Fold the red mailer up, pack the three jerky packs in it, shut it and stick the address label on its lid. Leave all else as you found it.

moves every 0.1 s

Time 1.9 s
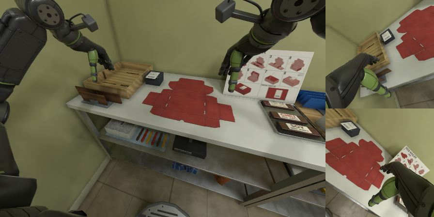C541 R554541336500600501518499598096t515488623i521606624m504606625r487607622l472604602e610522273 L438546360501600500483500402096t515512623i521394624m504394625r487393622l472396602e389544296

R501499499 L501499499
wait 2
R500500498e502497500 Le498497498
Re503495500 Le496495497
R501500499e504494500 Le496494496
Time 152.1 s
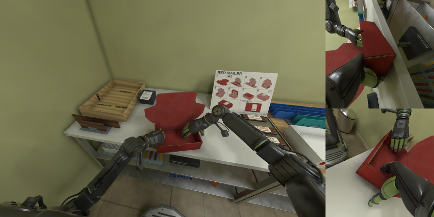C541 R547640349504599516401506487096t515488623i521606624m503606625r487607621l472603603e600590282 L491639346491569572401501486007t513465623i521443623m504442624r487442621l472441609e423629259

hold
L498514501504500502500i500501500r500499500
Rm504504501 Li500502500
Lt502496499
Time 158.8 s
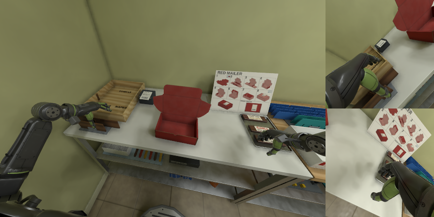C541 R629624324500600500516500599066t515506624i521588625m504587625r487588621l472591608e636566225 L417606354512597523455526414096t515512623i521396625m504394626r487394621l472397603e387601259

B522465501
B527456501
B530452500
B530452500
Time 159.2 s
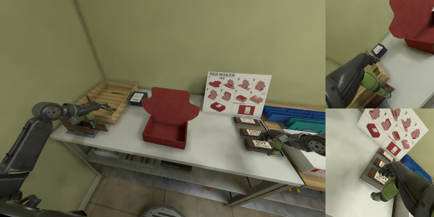C541 R629625324500600500516500599066t515506624i521588625m504587625r487588621l472591608e634566224 L418606354511597523455526415096t515512623i521396625m504394626r487394621l472397603e385601259

B526457500
B520467500
L494500496501500499500 B513478500
L494500497 B506491501
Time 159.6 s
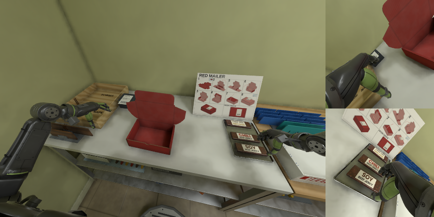C541 R628625323500600500516500599066t515506624i521588625m504587625r487588621l472591608e632565223 L416606354511597523455526415096t515512623i521396625m504394626r487394621l472397603e383601257

hold
hold
hold
hold
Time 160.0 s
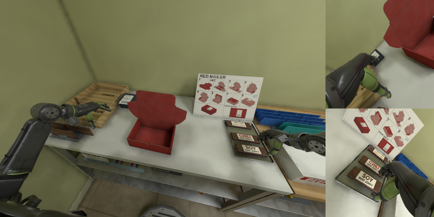C541 R629623324500600500516500599066t515506624i521588625m504587625r487588621l472591608e635566225 L417607354512596523455526415096t515512623i521396625m504394626r487394621l472397603e386602259

hold
hold
hold
hold
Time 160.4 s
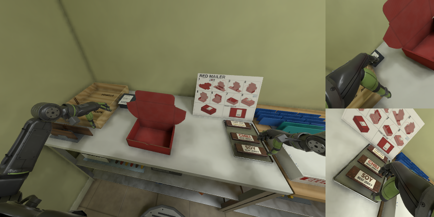C541 R629624324500600500516500599066t515506624i521588625m504587625r487588621l472591608e634566225 L417606354512597523455526415096t515512623i521396625m504394626r487394621l472397603e385601258

hold
hold
hold
hold
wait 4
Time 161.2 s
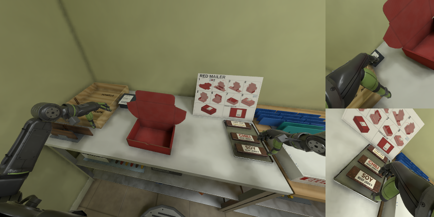C541 R629624324500600500516500599066t515506624i521588625m504587625r487588621l472591608e634566225 L417606354512596523455526415096t515512623i521396625m504394626r487394621l472397603e385601258

hold
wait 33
R491510504500501500500
R482520509
R481524510500501500500
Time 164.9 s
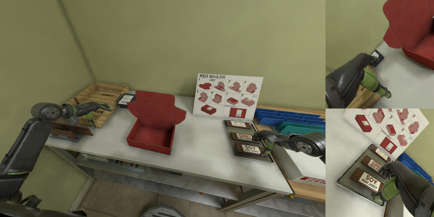C541 R624630327500600500517500599066t515506624i521588625m504587625r487588621l472591608e634569227 L417606354512596523455526415096t515512623i521396625m504394626r487394621l472397603e385601258

R485522507500502500500
R491520503
R497518500
R500516499
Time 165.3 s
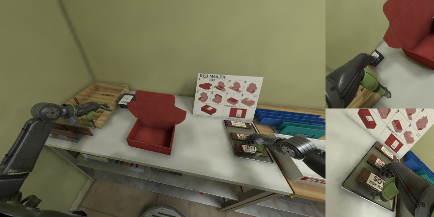C541 R621639328500600500518500598066t515506624i521588625m504587625r487588621l472591608e632575230 L417606354512596523455526415096t515512623i521396625m504394626r487394621l472397603e385601258

R500514499
R499508499
R499507498t500506500i500494500m500495501r500494500l500492501
Rt500512500i500488500m500488501r500488500l500485501
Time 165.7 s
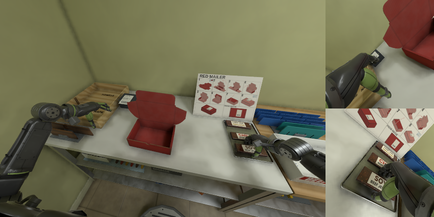C541 R622640329500600502519498598063t515507624i521584625m504586625r487585621l472586609e633576231 L417606355512596524455526415096t515512623i521396625m504394626r487394621l472397603e386602259

Ri500488500r500488500l500486500
Rt500512500i500488500m500488500r500488500l500490500
Rt501511500i500495500m500495500r500495500
Rt501500500i500499500m499500500r501500500
Rt501509499i500496499m500500499r501499500
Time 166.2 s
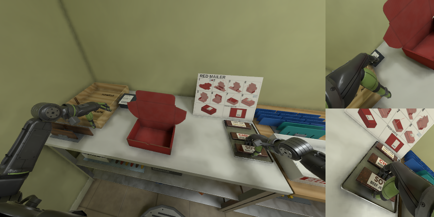C541 R621640329500600501518499598049t514511625i521576626m504576625r488575622l473572609e632576231 L417606354512596524455526415096t515512623i521396625m504394626r487394621l472397603e386601259

Rt501517498i500492498m500497499
R500506497t502523497i500489498m500495499r500497499
R500501497
R500495498t502524496i499488498m500493499r500497499l500498500
R501485499i499487498
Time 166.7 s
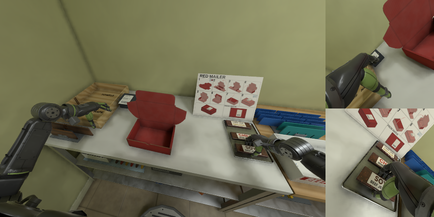C541 R621640328500600500518500598047t515514624i521575625m504575625r488575621l473572609e632576231 L417606354512596523455526415096t515512623i521396625m504394626r487394621l472397603e385601258

R500475499
R499469499
R500470499
R500481499
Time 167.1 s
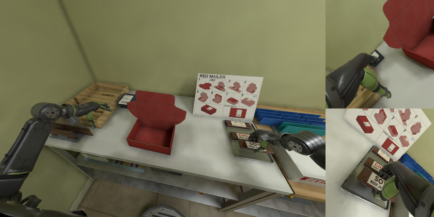C541 R621629328500600500518500598046t516514624i521575625m504575625r488575621l473571609e633572230 L417606354512596523455526415096t515512623i521396625m504394626r487394621l472397603e385601258

Rt500522496
hold
hold
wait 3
Rt499522496
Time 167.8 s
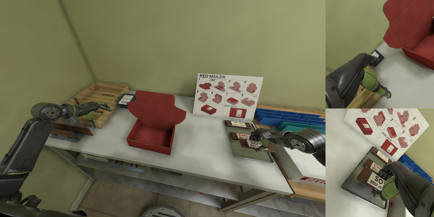C541 R621627328500600500518500598046t515514624i521575625m504575625r488575621l473571609e633571229 L417606354512596523455526415096t515512623i521396625m504394626r487394621l472397603e385601258

hold
hold
hold
hold
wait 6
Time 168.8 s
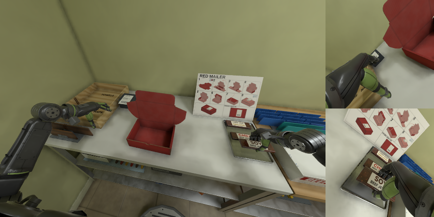C541 R621627328500600500518500598047t515514624i521575625m504575625r488575621l473571609e633571229 L417606354512596523455526415096t515512623i521396625m504394626r487394621l472397603e385601258

hold
R482487499501500499500
R463476500502500499500
R454474500
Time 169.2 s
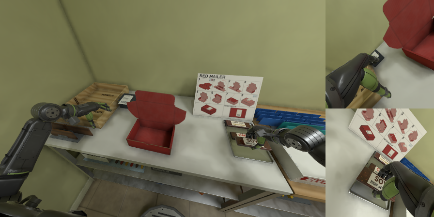C541 R611621328501600502518498598047t514514624i521575625m504575625r488575621l473571609e633571231 L417606354512596523455526415096t515512623i521396625m504394626r487394621l472397603e385601258

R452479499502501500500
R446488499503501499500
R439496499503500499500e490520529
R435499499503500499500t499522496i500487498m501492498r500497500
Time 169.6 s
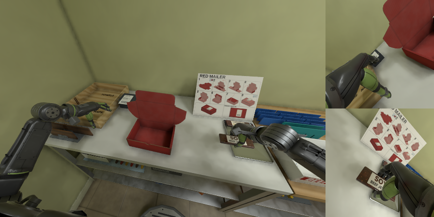C541 R586617328502600506520493598047t514514624i521575625m504575625r488575621l473571609e630578240 L417606354512597523455526415096t515512623i521396625m504394626r487394621l472397603e385601258

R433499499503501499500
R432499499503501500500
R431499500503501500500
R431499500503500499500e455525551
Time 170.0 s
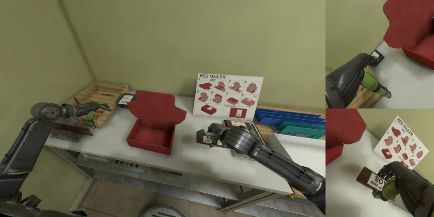C541 R556617329502599511521488597047t513513624i521575626m504575625r487575622l473571609e617592259 L417606354512597523455526415096t515512623i521396625m504394626r487394621l472397603e385601258

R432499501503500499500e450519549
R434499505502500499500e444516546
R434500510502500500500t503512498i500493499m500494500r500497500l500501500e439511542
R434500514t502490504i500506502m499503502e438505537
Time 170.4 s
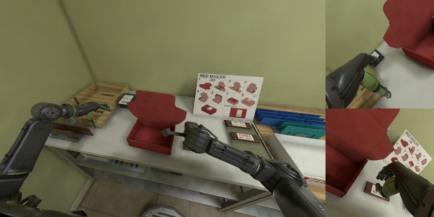C541 R527617332503599515522485596011t515537621i521561623m505566624r488571621l473571609e594599279 L417606354512597523455526415096t515512623i521396625m504394626r487394621l472397603e386601258

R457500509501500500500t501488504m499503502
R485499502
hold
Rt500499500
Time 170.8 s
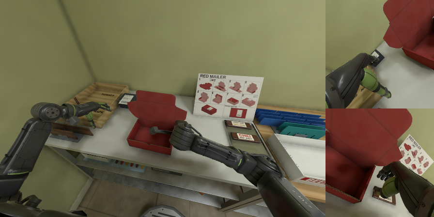C541 R520617334504599515522484596029t515524624i521569626m504569625r488570621l473571609e583599285 L418606354512596523455526415096t515512623i521396625m504394626r487394621l472397603e386601258

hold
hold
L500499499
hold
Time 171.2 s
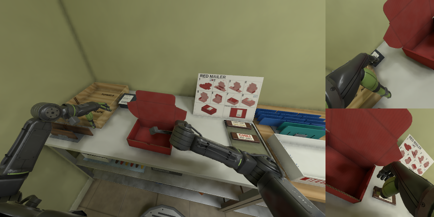C541 R519617334504599515522485596029t515525624i521569626m504569625r488570621l473571609e583599285 L417606354512596523455526415096t515512623i521396625m504394626r487394621l472397603e386601258

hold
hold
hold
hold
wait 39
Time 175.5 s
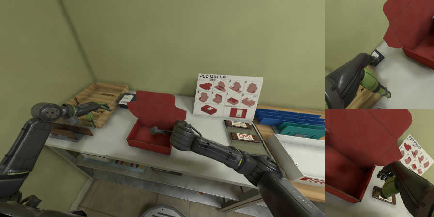C541 R520617334503599515522485596029t515525624i521569626m504569625r488570621l473571609e583599285 L417606354512596523455526415096t515512623i521396625m504394626r487394621l472397603e386601258

R524504497497498501500t500492500i500508500m500508500r500508500l500508500
R548510494494496501500t500481500i500519500m500518500r500518500l500519500
R559512493493495501500
R557511493494495502500r500510500e551490465
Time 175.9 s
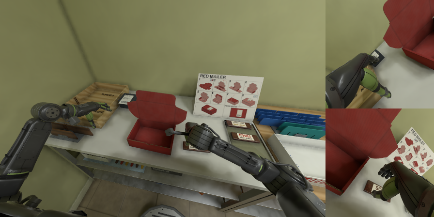C541 R536621332502600508517492598060t515509625i521585626m504584626r488585622l472589609e599599275 L418606354512596523455526415096t515512623i521396625m504394626r487394621l472397603e386601258

R555511493494495502500e547486463
R551511494494496501500e539486465
R532506496496498501500
R511501498
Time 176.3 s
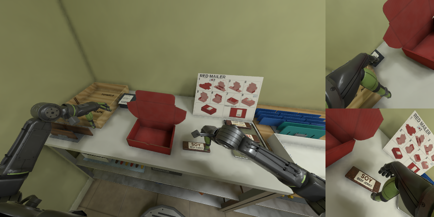C541 R555625330500600501512499599067t515506624i521587626m504587625r488588622l473589609e615593262 L417606354512596523455526415096t515512623i521396625m504394626r487394621l472397603e385601258

hold
hold
hold
hold
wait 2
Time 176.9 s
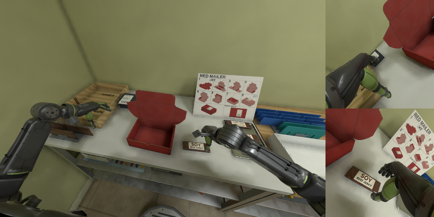C541 R555625330500600500511500599067t515505624i521587626m504587625r488588622l473589609e615593262 L417606354512596523455526415096t515512623i521396625m504394626r487394621l472397603e385601258

hold
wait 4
R492510503
R483520507500501500500
R482523507
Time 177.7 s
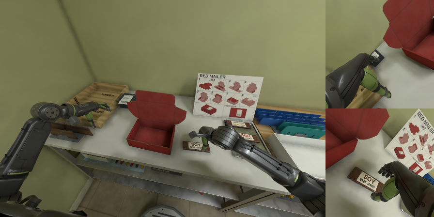C541 R552630332500600500512500599067t515505624i521587626m504587625r488588622l473589609e611596264 L417606354512596523455526415096t515512623i521396625m504394626r487394621l472397603e385601258

R486521506
R492520503
R498517500
R501516498
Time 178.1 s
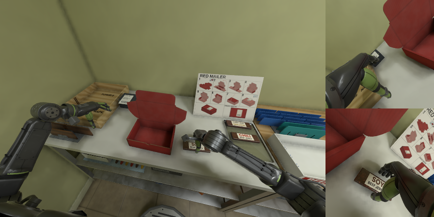C541 R548639334500600500512500599067t515505624i521587626m504587625r488588622l473589609e607601264 L417606354512596523455526415096t515512623i521396625m504394626r487394621l472397603e386601258

R501515498
R501509499
Rt500507500i501495500m501495501r500494500l500497500
Rt500513500i501488500m501488501r500488500l500490500
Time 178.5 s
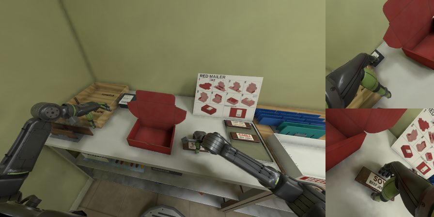C541 R548641335500600501512499599066t515506624i521587625m503586625r488587622l473587610e607602264 L417606354512596524455526415096t515512623i521396625m504394626r487394621l472397603e386601259

Rr500488500
Rt500512500i500488500m500488500r500488500
Rt501511500i500495500m500495500r500495500l499493499
Rt501499500i500494500m499500500r500501500l499497500
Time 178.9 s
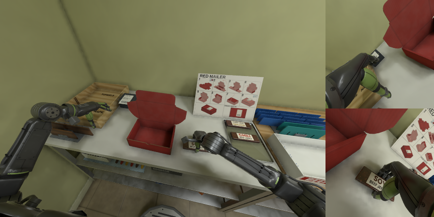C541 R548641335500600501512499599049t514511625i521576626m504575625r487574622l473577609e607602264 L417606354512596523455526415096t515512623i521396625m504394626r487394621l472397603e386601259

Ri500494500m500501500l500496500
Rt501505500i500497500m500499500r500498499l500497500
Rt501516498i499493498m501495499
Rt502526496i499488497m500493498r500497499
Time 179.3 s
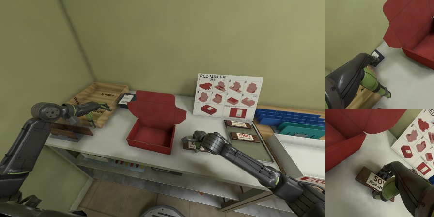C541 R548641335499600502512498599049t514511624i521575626m504575625r487575621l473572609e607602264 L417606354512596523455526415096t515512623i521396625m504394626r487394621l472397603e386601259

R501507497t502529495i499486497m500493498r500497500
R501502498i500486497m500492498l500499500
R502494498t502528495
R502480498i500485497r501496499e502491507
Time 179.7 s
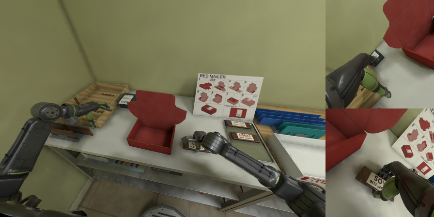C541 R548640334500600500512500599046t515513624i521575625m504575625r487574622l473571609e607601264 L417606354512596523455526415096t515512623i521396625m504394626r487394621l472397603e386601258

R501465499e503486511
R500457498e501484514
R500457498e500484514
R501472499
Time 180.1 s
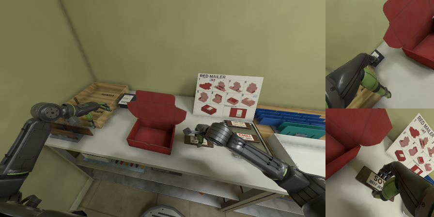C541 R548624333500600500512500599046t515513624i521574625m504574625r488574621l473571609e608595269 L417606354512596523455526415096t515512623i521396625m504394626r487394621l472397603e386601258

R501490499
R501498499
hold
hold
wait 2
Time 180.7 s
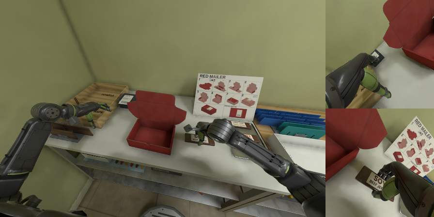C541 R548622333500600500512500599046t515513624i521574625m504574625r488574621l473571609e608594269 L417606354512596523455526415096t515512623i521396625m504394626r487394621l472397603e386602258

R501499499
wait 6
Rt500528494
hold
R498498498501501500500
R487493497503502499500
R475489496505503499500
R469488497506503499500
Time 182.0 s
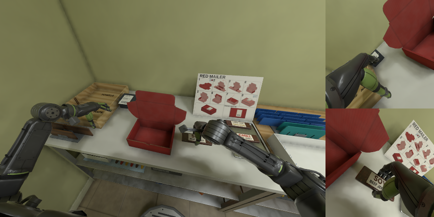C541 R542620333501600504515496599046t515513624i521575625m504575625r488574621l473571609e604596273 L417606354512596523455526415096t515512623i521396625m504394626r487394621l472397603e385602258

R466490498505503499500
R459494502504503499500
R452498507503502499500e456502527
R447499510503502499500e451499527
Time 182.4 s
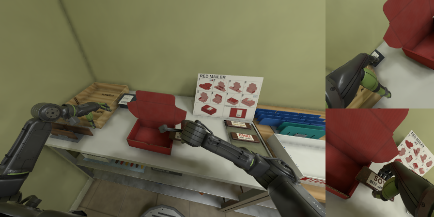C541 R527617334502600510519490598046t515513624i521575625m504575625r488574621l473571609e588598283 L417606354512596523455526415096t515512623i521396625m504394626r487394621l472397603e386601258

R445499511504502499500e448499523
R446499511504501500500e448498518
R448499511503501500500e451493515
R453499511503501500500e457481517
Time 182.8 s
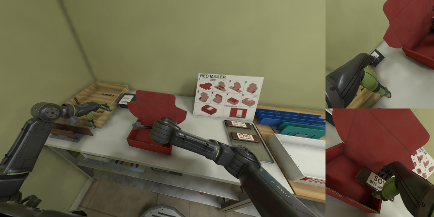C541 R503617339503599514521485597046t515513624i521575625m504575625r488574621l473571609e565596292 L418606354512597523455526415096t515512623i521396625m504394626r487394621l472397603e386601258

R460502510501501500500e467473517
R474513509496501501500e479476513
R485523507492500503500e489484508
R492530506489500504500e493489505
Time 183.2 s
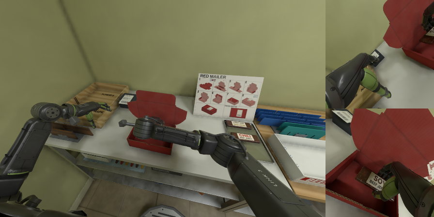C541 R487623344503599510522490597046t515513624i521575625m504575625r488574621l473571609e556586297 L418606354512596523455526415096t515512623i521396625m504394626r487394621l472397603e386601258

R495532505490500503500e493492503
R497527503494500502500e496500499
R499523500e496507497
R501522498e498509496
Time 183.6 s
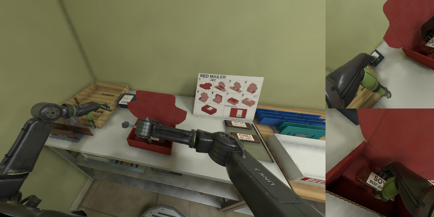C541 R485636345500600499523501597046t515513624i521575625m504575625r488574621l473571609e553586297 L418606354512596523455526415096t515512623i521396625m504394626r487394621l472397603e386601258

R501518498
R502510499
hold
hold
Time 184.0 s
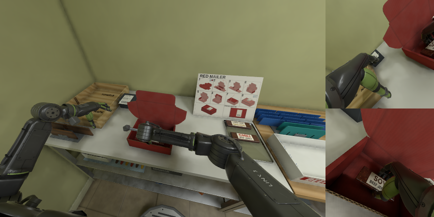C541 R485640346500600501523499597046t514513624i521574625m504574625r488574621l473571609e553588297 L418606354512596524455526415096t515512623i521396625m504394626r487394621l472397603e386601258

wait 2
Rt500516498i500493499m500496499r500498500
Rt500501500i500499500m500499500r500499500
Rt500498500i500502500m500502500r500502500l500502500
Rt500497500i500505500m500505500r500504500l500505500
Rt500494500i500511501m500511501r500511500l500514500
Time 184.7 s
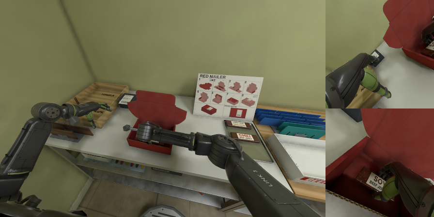C541 R485640346500600500522500597051t514510624i521575624m504576624r488577621l473574610e553588297 L418606354512596523455526415096t515512623i521396625m504394626r487394621l472397603e386601258

Rt501494500i500513501m500512501l500513500
Ri500515501m500512501
Rt501501500i500515500m500510500l500504500
Rt500503500i500513500m500507501r500501500l500503500
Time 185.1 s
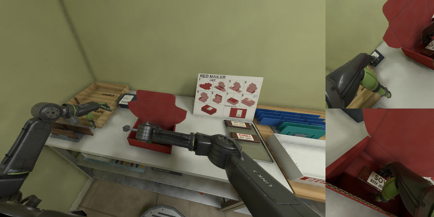C541 R485640346500600501522499597066t515505624i521585625m504588625r488585621l472587610e553588297 L418606354512596524455526415096t515512623i521396625m504394626r487394621l472397603e386601259

Rt500503500i501511500
R503496500t500503500i500504500m500504501
R503478499t501510500i500491500m500499500
R505456496504500499500t501516499i500485500m500494500
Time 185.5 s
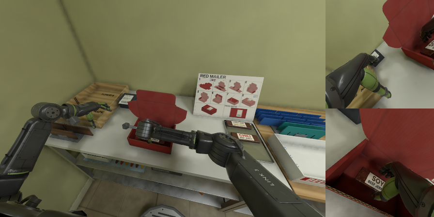C541 R485637346500600500523500597065t515509624i521590625m504590625r488586621l473588609e554587297 L418606354512597523455526415096t515512623i521396625m504394626r487394621l472397603e386601258

R513441489513500497500t501521498i500484500m500492500e514477509
R525448484515500496500t499493500i500502500m500498500e525479507
R540472482509500498500e538490501
R552492482e550498494
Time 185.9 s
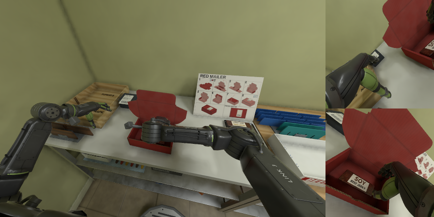C541 R498617340503598517522482596058t515511624i521584625m504585625r488586621l473588609e565579300 L418606354512596523455526415096t515512623i521396625m504394626r487394621l472397603e386601258

R561498482498500500500
R564499482
R566499481498499500500
R567499481498499500500e564493467
